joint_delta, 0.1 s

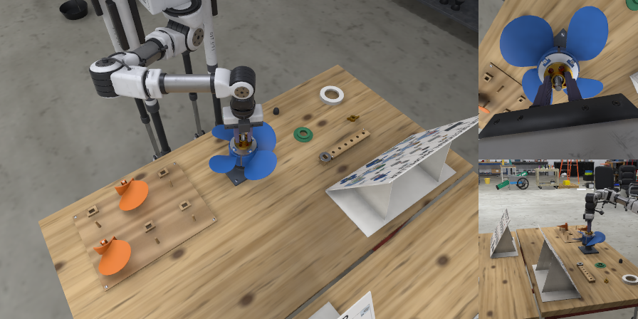R joints 68 101 -81 119 -76 92 -99, 652 -47 155, 0 1 -100, 48 88 1, 26. Torso joints 638. Base. Camera 1177 -411 952, -48 32 -82, 57 82 -1

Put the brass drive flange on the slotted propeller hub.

R500496493503493495501474 B500500500
